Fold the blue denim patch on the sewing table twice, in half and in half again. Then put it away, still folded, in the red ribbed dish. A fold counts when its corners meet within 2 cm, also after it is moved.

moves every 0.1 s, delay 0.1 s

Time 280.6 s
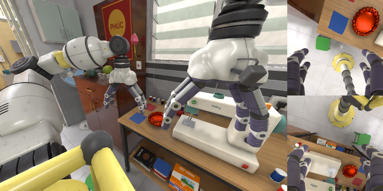C524 R550552310500600500404500527202t530383735i529616735m471616735r471384735e624499224 L474576381500600500596500473202t529617735i529383734m471383734r471617734e360522378

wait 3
Re501498500 L500501500e499498501
R500501500e502496500 Le499497502
Re503494500 Le499496502
Re503494500 Le499496502
Re503493500 Le498495502
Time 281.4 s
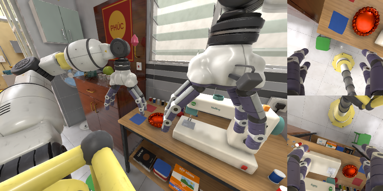C524 R550556311500600500404500527202t530383735i529616735m471616735r471384735e625500224 L475580382500600500596500473202t529617735i529383734m471383734r471617734e360524379

Re504492500 Le498494503
R500500500e504491500 Le498493503
Re504489500 L500501500e498493503
Re505489501 Le498493504
Re505488501 Le498492504
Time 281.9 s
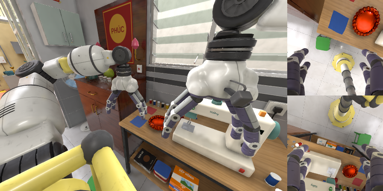C524 R551565312500600500404500527202t530383735i529616735m471616735r471384735e628504225 L475589383500600500596500473202t529617735i529383734m471383734r471617734e360528382

Re505488501 Le498492504
Re505488501 Le498493504
Re505488501 Le498493504
Re505487501 Le498493504
Re505487501 Le498493504
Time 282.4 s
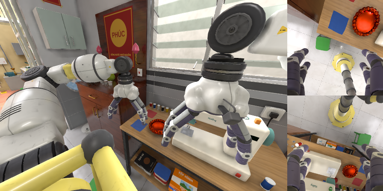C524 R552576312500600500404500527202t530383735i529616735m471616735r471384735e631509227 L476600383500600500596500473202t529617735i529383734m471383734r471617734e360535384

Re505487501 Le498493504
Re505488502 Le498493503
Re505487502 Le498493503
Re505487502 Le499494504
Re505487502 Le499493504
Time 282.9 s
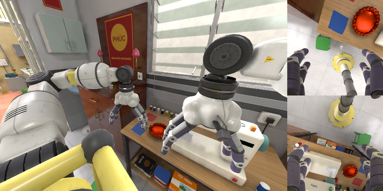C524 R552588313500600500404500527202t530383735i529616735m471616735r471384735e634514228 L477612384500600500596500473202t529617735i529383734m471383734r471617734e360543387

Re504486502 Le499493503
Re504488502 Le499494503
Re504488502 L500499500e499495503
R500499500e504488502 Le499495503
Re503490502 L500499500e499496502
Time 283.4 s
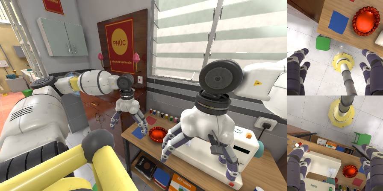C524 R552600313500600500404500527202t530383735i529616735m471616735r471384735e636519230 L477624384500600500596500473202t529617735i529383734m471383734r471617734e360551388

Re503492501 Le499497501
Re502493501 Le499498501
Re502493501 Le499497501
R500498500
Re501496500 Le500499500
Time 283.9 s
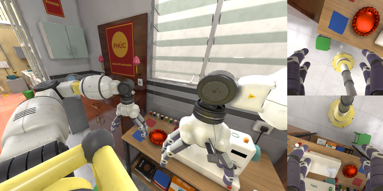C524 R553606313500600500404500527202t530383735i529616735m471616735r471384735e637522231 L477630384500600500596500473202t529617735i529383734m471383734r471617734e359555389

L500499500
hold
hold
L500500500
hold
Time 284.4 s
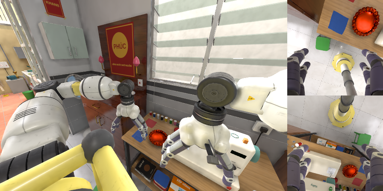C524 R553607313500600500404500527202t530383735i529616735m471616735r471384735e637522230 L477631384500600500596500473202t529617735i529383734m471383734r471617734e359556389

hold
L501500502t500499500i500501500m500501500r500499500
L504505512502501499500t500495500i500505500m500505500r500495500
L508510524505502498500t500489500i500511500m500511500r500489500
L510513530506502497500t500489500i500511500m500511500r500489500
L510513531507502496500t500496502i500508503m500508503r500492503
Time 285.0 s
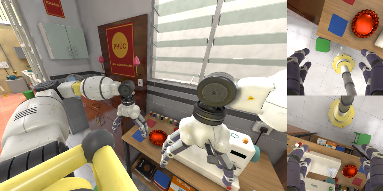C524 R553607313500600500404500527202t530383735i529616735m471616735r471384735e637522230 L479634390501600504596500471191t529608735i529392735m471392735r471608735e360554389

L511513531507502495500t500502500i500503500m500503500r500497500
L511513530507502496500t500494499i500510499m500510499r500490499
L511513531507502496500t500491498i500507498m500507498r500493498
L511512531508502496500t500490499i500509499m500509499r500491499
L511513531508502495500t500492500i500504500m500504500r500496500
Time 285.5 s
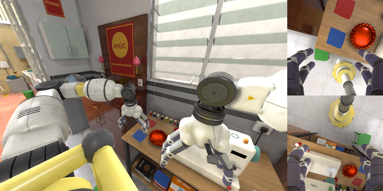C524 R553607313500600500404500527202t530383735i529616735m471616735r471384735e637522231 L485641408508599514594497467167t529597734i529405735m471405735r471595735e360557390

L511513532508502496500t500493500i500505500m500505500r500495500
L511513530507502496500t500492500i500505500m500505500r500495500
L511513529508502496500t500492500i500510500m500510500r500490500
L509513526508502495500t500492500i500505500m500505500r500495500
L508510521508503495500t500493500i500509500m500509500r500491500
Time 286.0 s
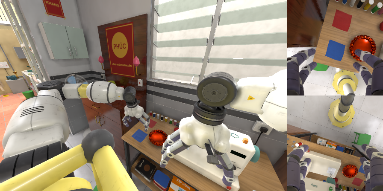C524 R553607313500600500404500527202t530383735i529616735m471616735r471384735e637522230 L490647423514596524593496464146t529586734i529414735m471414735r471586735e362556390

L506508514508503495500t500494500i500505500m500505500r500495500
L505505508509503495500t500494500i500509500m500509500r500491500e489576492
L504505502509503495500t500494500i500505500m500505500r500495500e489583487
L500504501509502495500t500493500i500509500m500509500r500491500e492576482
L500503499509502495500t500493500i500505500m500505500r500495500e493565480
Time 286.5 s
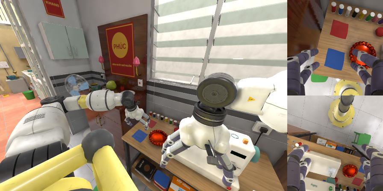C524 R553607313500600500404500527202t530383735i529616735m471616735r471384735e637522230 L493651428523591534590493457126t529576734i529424734m471424734r471576734e356592385

L500502500510502496500t500493500i500509500m500509500r500491500
L500503499510502496500t500494500i500505500m500505500r500495500
L499503498509502496500t500493500i500509500m500509500r500491500
L499503499508502496500t500494500i500510500m500510500r500490500
L499503499508503495500t500486499i500522498m500522498r500478498
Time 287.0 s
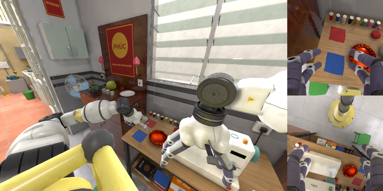C524 R553607313500600500404500527202t530383735i529616735m471616735r471384735e637522230 L493652429532583546588493452104t529565734i529435734m471435734r471565734e352612375

L499504499509503495500t500495500i500505500m500505500r500495500
L499504498509503495500t500496500i500505500m500505500r500495500
L499503499509502495500t500496501i500500501m500500501r500500501
L499503498508503496500t500491500i500504500m500504500r500496500
L499503499508503496500t500496500i500504500m500504500r500496500
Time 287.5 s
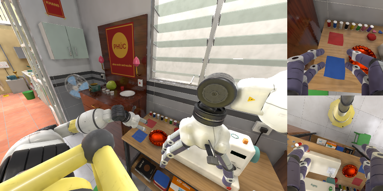C524 R553607313500600500404500527202t530383735i529616735m471616735r471384735e637522230 L493654429540572556585494447081t529554734i529448734m471448734r471552734e346626361

L499504499508503495500t500495500i500505500m500505500r500495500
L499505499508503495500t500496500r500495500
L499504499509503495500t500491500i500509500m500509500r500491500
L499504499509503495500t500496499i500507499m500507499r500493499
L499504499508503495500t500488497i500518496m500518496r500482496
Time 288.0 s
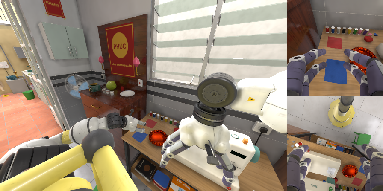C524 R553607313500600500404500527202t530383735i529616735m471616735r471384735e637522230 L493655429550559564581496441060t529543734i529457734m471457734r471542734e342636345

L498505499508503495500t500496500i500504500m500504500r500496500
L498505499508503495500t500491502i500505502m500505502r500495502
L499504498508503495500t500493502e496521460
L499505498508503495500t500497501i500503501m500503501r500497501e500525457
L499505499508503495500t500497500i500505500m500505500r500495500e504529454
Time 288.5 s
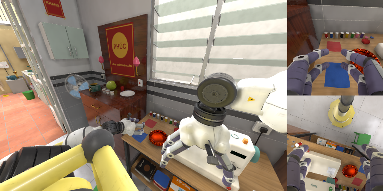C524 R553607313500600500404500527202t530383735i529616735m471616735r471384735e637522230 L493656428556547568578498437040t529531735i529465735m471465735r471534735e339646327

L499505500508503495500t500494498i500509497m500509497r500491497e507529454
L499503500506502496500t500498500i500503500m500503500r500497500
hold
R500500500
hold
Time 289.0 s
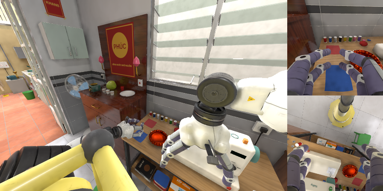C524 R553607313500600500404500527202t530383735i529616735m471616735r471384735e637522230 L492657428561537570575500434033t529529735i529470734m471470734r471529734e341653314

L500501499
L496507493e502507484
L492513486500501500500e504514466
L490517482e506516455
L490516483500501500500e506514455
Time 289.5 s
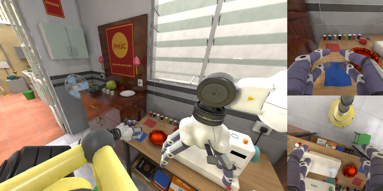C524 R553607313500600500404500527202t530383735i529616735m471616735r471384735e637522231 L489662423562537569575500433034t529529735i529470735m471470735r471530735e342658303

L490518484e507512458
L491516486500501500500e507511462
L494514489e507508470
L496512493e507506478
L498511497e508506485
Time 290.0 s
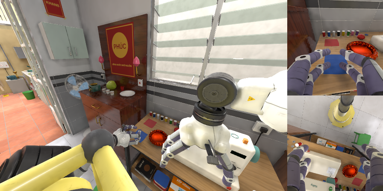C524 R553607313500600500404500527202t530383735i529616735m471616735r471384735e637522230 L486669417562537569574501433034t529530735i529470735m471470735r471530735e346663285

L500510499e509508489
L500509500e509508491
L500509500e509508491
Le507506494
L500502500
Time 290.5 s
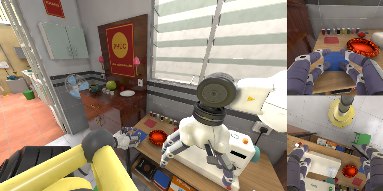C524 R553607313500600500404500527202t530383735i529616735m471616735r471384735e637522231 L486673417562537569574500433034t529530735i529470735m471470735r471530735e350666279

hold
hold
L500502500e504503497
L500504500e507505494
Le506504495
Le503502498
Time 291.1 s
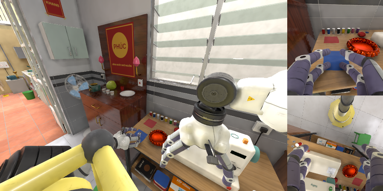C524 R553607313500600500404500527202t530383735i529616735m471616735r471384735e637522231 L486674417562537569574500433034t529530735i529470735m471470735r471530735e352668278

hold
hold
Lt500495500i500505500m500505500r500495500
hold
Lt500495500i500505500m500505500r500495500
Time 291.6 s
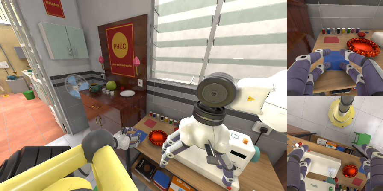C524 R553607313500600500404500527202t530383735i529616735m471616735r471384735e637522231 L486674417562537569574500433027t529526735i529473735m471473735r471527735e352668278

Lt500495500i500505500m500506500r500494500
Lt500495500i500505500
Lt500495500i500505500m500506500r500494500
Lt500495500i500505500m500506500r500494500
Lt500495500i500505500m500506500r500494500
